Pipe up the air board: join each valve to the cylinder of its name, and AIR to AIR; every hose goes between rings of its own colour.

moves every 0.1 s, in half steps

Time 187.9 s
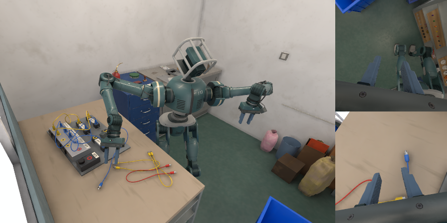C531 R445678406504577436400508504040e417606506 L627639469499600501400499494040e673605525

R424568451473484514500
R443570460477488512500
R468560470485492509500
R488540479492496507500
R497520488496500502500
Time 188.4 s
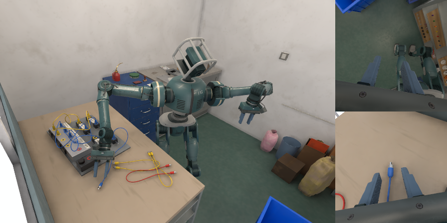C531 R435692398504567426400500495040e415617502 L627639469499600501400499494040e673605525

hold
R500500498
hold
R502502498500500500490
R503510486
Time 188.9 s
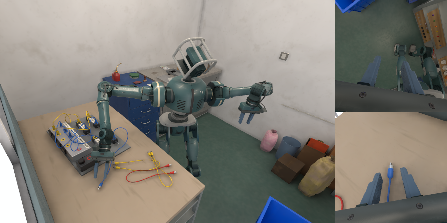C531 R435692397504567426400500495032e415619501 L627639469499600501400499494040e673605525

R508520473
R508530471
R507532479
R503526490
R502520496
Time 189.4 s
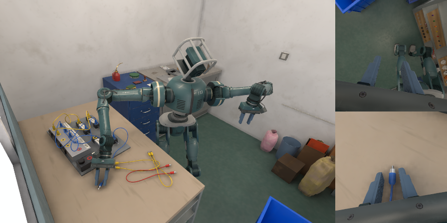C531 R437699392504567426400500495030e415628497 L627639469499600501400499494040e673605525

R500516500
R498512500
R498514500502500502500
R498514500504500502470
hold
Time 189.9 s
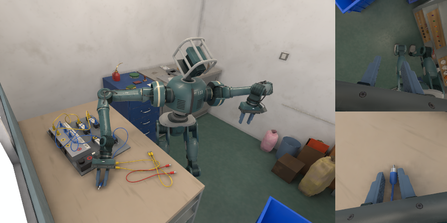C531 R438700392505566425400501494022e415628496 L627639470498600501400498494040e673605525

R496514500502500502500
hold
hold
hold
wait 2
R492492501504506496500
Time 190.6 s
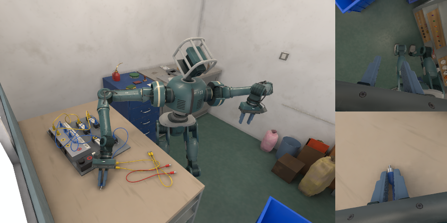C531 R438700392505566425400501494012e415628496 L627639470498600501400498494040e673605525

R492468505505510488500
R491430513506516473500
R482408529507520463500
R469406540509526459500e502418550
R459420545511528457500e500444560
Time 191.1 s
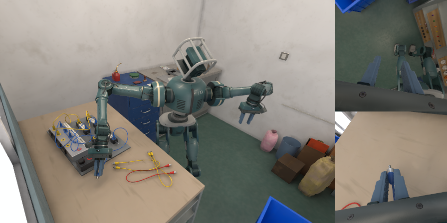C531 R433683397509569428403524510012e415614504 L627639469499600501400499494040e673605525

R452428554514532451500e499466566
R442426562520538444500e501470570
R435432571524542438500e505472568
R431450577525546434500e506482560
R429470577527548434500e505490548
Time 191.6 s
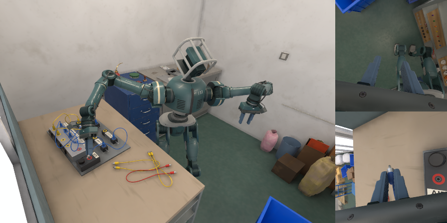C531 R418666413521574435435560547012e416606521 L627639469498600501400499494040e673605525

R427488577532550438500e504494534
R425496578534550439500
R427502577536550441500
R427502575538550443500
R427506575540550443500
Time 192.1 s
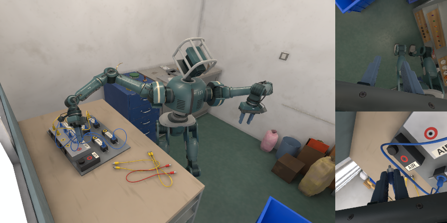C531 R399664433535576446500558581012e417605526 L627639469499600501400499494040e673605525

R427514577540552445500
R427524577542550447500
R433534571543548453500
R442546558541542457500
R459554543534534467500
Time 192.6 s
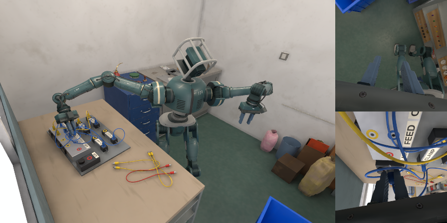C531 R381671452548576455555514582012e415610518 L627639469498600501400499494040e673605525

R480550522521520480500
R494536506509510491500
R500518500
hold
hold
hold
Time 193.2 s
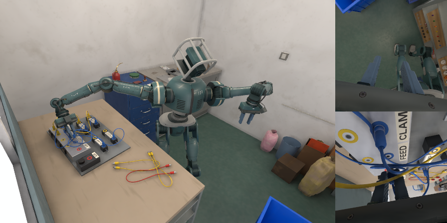C531 R378679455551575457564500577012e414616513 L627639469499600501400499494040e673605525

R510504503
R521508507
R516516505
R506524504502500500500
R492522501
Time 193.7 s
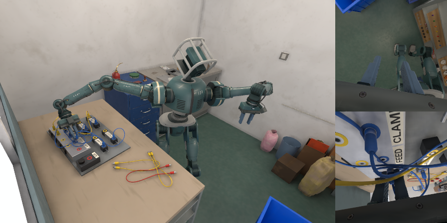C531 R381682456551575458564500577012e414614515 L627639469499600501400499494040e673605525

R484512499
R484504495
R487500491
R489500491
R493500492
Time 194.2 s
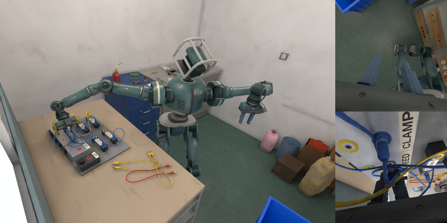C531 R378684455551575458564499577012e414619511 L627639469499600501400499494040e673605525

R498500500
R503498508
R503498508
hold
hold
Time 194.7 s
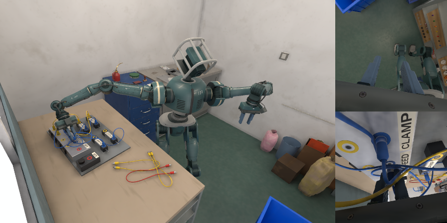C531 R378683455551575458564500577012e414618511 L627639469499600501400499494040e673605525

R500506500
R500512500498500500500
R500516500
R498520500
R498530500
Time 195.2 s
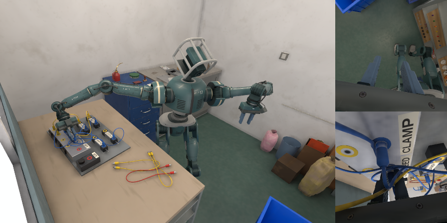C531 R378685455551574456564501577012e413619511 L627639470498600501400498494040e673605525

R498538498
R500538498
R500536498506498504500
hold
hold
R500540498
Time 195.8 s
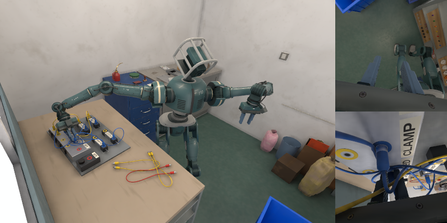C531 R378686456551573455564502577012e413621510 L627639470498600501400498494040e673605525

R500546498
hold
hold
hold
R500528498
R500516498
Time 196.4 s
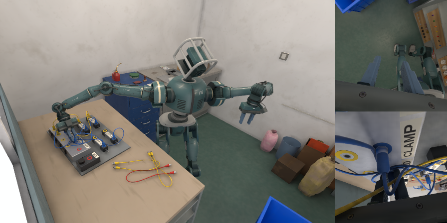C531 R378686455551573455564502577012e413621510 L627639470498600501400498494040e673605525

R500506500
R500498500
R500496500
hold
hold
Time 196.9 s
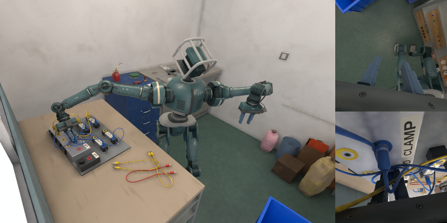C531 R378686455550576458564500577012e413619511 L627639469499600501400499494040e673605525

hold
R500500500500500500500
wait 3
R500500500500500500512
hold
hold
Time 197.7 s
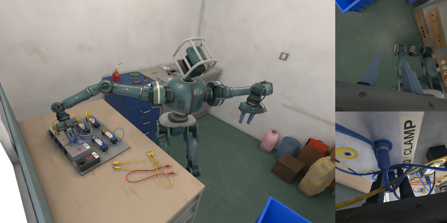C531 R378686455550576458564500577024e413619511 L627639469499600501400499494040e673605525

hold
R500500502
R498496502
R494488504
R489476509500500504500
R481464515500498506500
R477452520501498508500
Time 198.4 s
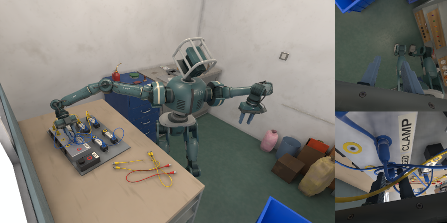C531 R376682457549577459563501577024e414617512 L627639469499600501400499494040e673605525

R485448515501498514500
R508448503504496524500
R535452489504494532516
R558462476507492536500
R570472467507492540500
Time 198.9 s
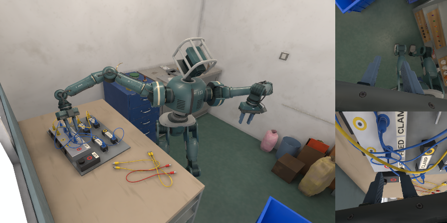C531 R380669457532587463559512580035e419599521 L627639469499600501400499494040e673605525

R583480460509490545500
R597486455512488551500
R607492452514486555500e581394462
R611498452516486555500e590406437
R605500452516486553500e587426427
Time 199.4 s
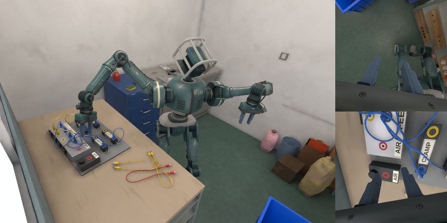C531 R405666445492597475540526588040e438572515 L627639469499600501400499494040e673605525

R597504459517488547500e563458435
R589502461517488543500e534484445
R591500459517488547500e525498434
R599500453520488551500e529508406
R603518450522490551500e531528375
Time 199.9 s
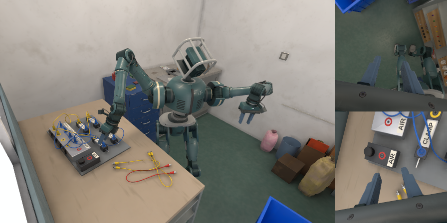C531 R429666434454588489518522596040e450567496 L627639469499600501400499494040e673605525

R601538453524492548500e533554353
R591562457521492543500e537580347
R581578462521492539500e542602355
R566586469518494533500e543614375
R548584476516496527500e539612401
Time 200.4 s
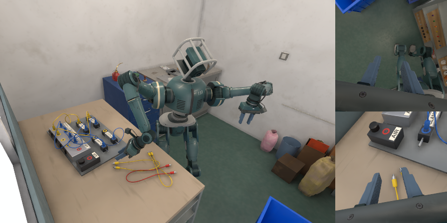C531 R451682424424565500505507600040e460587459 L627639469499600501400499494040e673605525

R521568486513496519500e520590438
R500548496509498511500e502564468
R492524501504500506500e493532488
hold
hold
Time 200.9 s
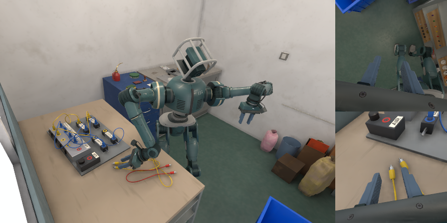C531 R453692422418557503504500600040e462602450 L627639469499600501400499494040e673605525

hold
R486510499500498498485e480512503
R474520500e462526507
R470528500e462536505
R476528500e476530502
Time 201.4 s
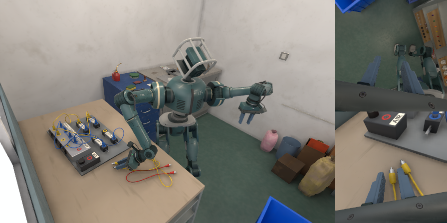C531 R449696422418558502503500600025e456606451 L627639469499600501400499494040e673605525

R488524499
R496520500
R500516500
R500510498e514500493
R500508498
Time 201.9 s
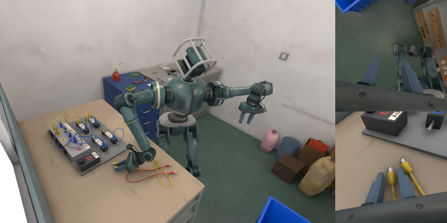C531 R448700422418557502503500600025e457609450 L627639470499600501400499494040e673605525

hold
R500508500498500498475
hold
hold
R499508490
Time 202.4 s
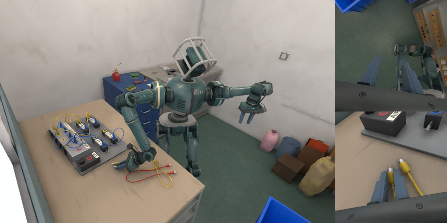C531 R448700423418557503503500600012e457609450 L627639470498600501400499494040e673605525

hold
hold
hold
R500488496496500494500
R496466498491500491500
R484432507487504489500
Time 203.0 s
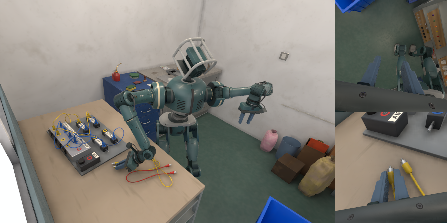C531 R447697422420560501503503600012e455606452 L627639469499600501400499494040e673605525

R473410514483506485500
R457398519481508481500
R447402522481508481500
R447426522483508483500e408502607
R453450519485508485500e418534592
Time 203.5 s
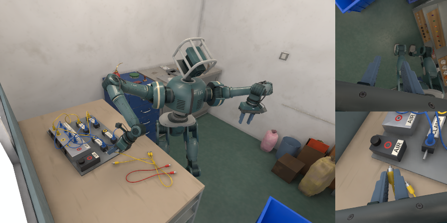C531 R437674427430571494511518598012e432596477 L627639469498600501400498494040e673605525

R455464519487508485500
R457468517487508485500e448532580
R457476517485508485500e469506572
R455484515485508483500e485478571
R453488517485508483500e499456570
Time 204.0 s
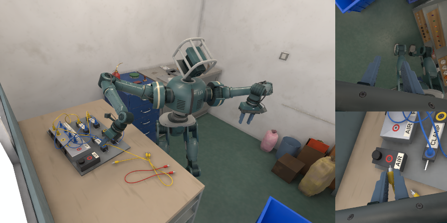C531 R426667431440580489520528594012e420601498 L627639469498600501400499494040e673605525

R451490520485510481500e509444570
R440492524480512475500e514448579
R416496532473518466500e509464602
R397502542471522458500
R391504546471522454500
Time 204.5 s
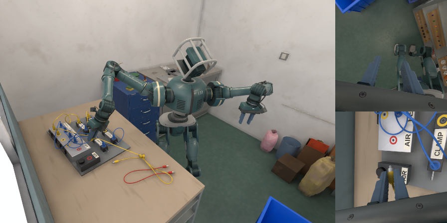C531 R408666438461589478541538583012e423591521 L627639469498600501400498494040e673605525

R393504544472522452500
R393504544474524452500
R393506544476524452500
R393508542478524449500
R401512539482522451500
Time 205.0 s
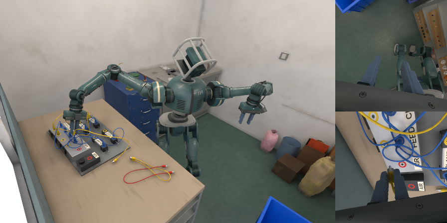C531 R380667450495592462573530562012e419604536 L627639469498600501400498494040e673605525

R410518535487520455500
R418520532489518459500
R432530527491516465500
R447540522492514471500
R461544515494510476500
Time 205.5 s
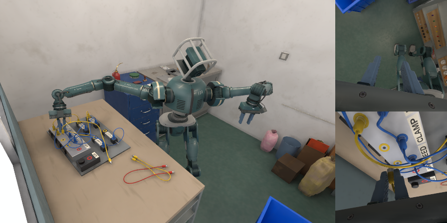C531 R361674457520585451588506548012e413620524 L627639469498600501400499494040e673605525

R477540510497506484500
R490534503499504490500
R498520502
hold
hold
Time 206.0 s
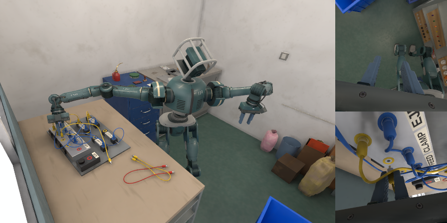C531 R358681458526582449589499545012e413626515 L627639469499600501400499494040e673605525

hold
hold
hold
hold
R498508500
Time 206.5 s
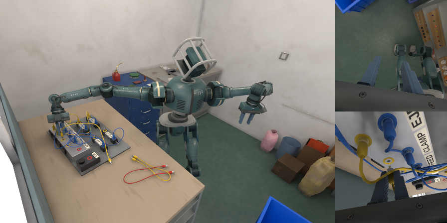C531 R358680458526582449589500545012e413626515 L627639469499600501400499494040e673605525

R496514500500500502500
R498516498
R498516500
R500516502
R500518500
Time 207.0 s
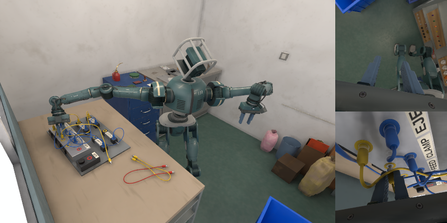C531 R358684458526582449589500545012e413628514 L627639469498600501400499494040e673605525

R498528500
R498534500
R498534500
hold
hold
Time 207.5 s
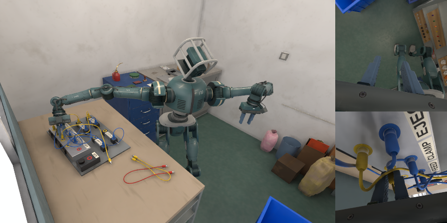C531 R358685458525580446590502544012e413629514 L628639470498600501400498494040e673605525

hold
R498536500
R498538500
R498536500
hold
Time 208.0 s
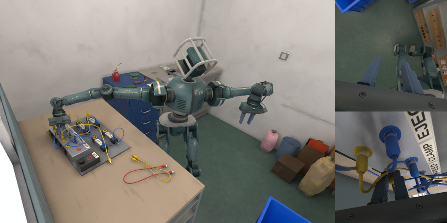C531 R358686458525580446590502544012e413630513 L628639470498600501400498494040e673605525

hold
R498522500
R498512500
R498504500
R498496500
